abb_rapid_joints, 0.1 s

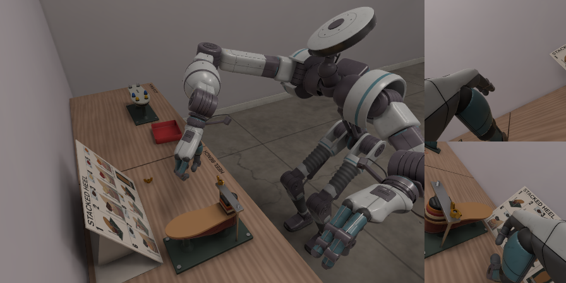R joints 140 27 -100 93 74 -54 43, 852 67 154, 7 0 -100, 85 52 6, 12, tips 24 35 133, 26 80 135, 9 54 92. L joints 52 61 18 117 44 -63 24, 743 561 280, 61 9 -78, -77 -11 -62, 119, tips 21 14 152, 30 -130 154, 6 -130 154. Torso joints 286. Base. Camera 1097 731 761, -38 -74 -56, -88 47 -3
T_ROB_R: MoveAbsJ [140.0,26.6,-100.3,93.1,74.2,-54.4,43.2], vmax, fine, tool0;
T_ROB_R: g_MoveTo 11.8;
T_ROB_R: Set_thumb [24.3,35.3,132.9];
T_ROB_R: Set_index [26.0,80.5,135.1];
T_ROB_R: Set_middle [8.8,54.5,92.3];
T_ROB_L: MoveAbsJ [52.2,61.0,17.7,116.9,43.7,-63.3,23.8], vmax, fine, tool0;
T_ROB_L: g_MoveTo 119.0;
T_ROB_L: Set_thumb [21.4,13.5,151.9];
T_ROB_L: Set_index [29.9,-129.6,153.6];
T_ROB_L: Set_middle [5.8,-130.2,154.5];
Set_torso [286.1];
Set_base [0.0,0.0,0.0];

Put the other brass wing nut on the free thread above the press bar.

T_ROB_R: MoveAbsJ [135.6,30.8,-97.8,87.8,86.0,-49.1,16.7], vmax, fine, tool0;
T_ROB_R: g_MoveTo 12.0;
T_ROB_R: Set_thumb [24.4,35.2,132.9];
T_ROB_R: Set_index [25.9,80.6,135.1];
T_ROB_R: Set_middle [8.8,54.6,92.0];
T_ROB_L: MoveAbsJ [52.2,61.0,17.6,116.9,43.6,-63.3,23.8], vmax, fine, tool0;
T_ROB_L: Set_thumb [21.3,13.5,151.9];
T_ROB_L: Set_index [29.9,-129.5,153.6];
T_ROB_L: Set_middle [5.8,-130.1,154.5];
Set_torso [287.3];
Set_base [0.0,0.2,0.0];
